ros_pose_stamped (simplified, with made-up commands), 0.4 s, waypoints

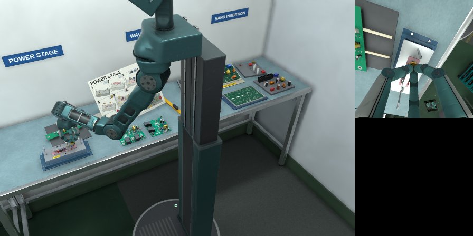R 423 -346 100, 0 1 -100, 10 100 1, 5, tips 0 -11 153, 9 5 153, -9 5 152. Base. Camera 376 921 1145, -31 -72 -62, -92 40 -1
pose: {position: {x: 0.4233, y: -0.3456, z: 0.0997}, orientation: {x: 0.048, y: 0.999, z: 0.006, w: 0.002}}
gripper: {position: 0.0046}
thumb: {thumb_x: 0.0000, thumb_y: -0.0108, thumb_z: 0.1529}
index: {index_x: 0.0089, index_y: 0.0051, index_z: 0.1530}
middle: {middle_x: -0.0094, middle_y: 0.0054, middle_z: 0.1523}
base: {forward: 0.0000, left: 0.0000, turn_left: 0.000}

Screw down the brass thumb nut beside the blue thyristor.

pose: {position: {x: 0.4221, y: -0.3459, z: 0.0901}, orientation: {x: -0.113, y: 0.994, z: 0.003, w: 0.001}}
gripper: {position: 0.0043}
thumb: {thumb_x: 0.0000, thumb_y: -0.0101, thumb_z: 0.1523}
index: {index_x: 0.0089, index_y: 0.0057, index_z: 0.1524}
middle: {middle_x: -0.0094, middle_y: 0.0058, middle_z: 0.1524}
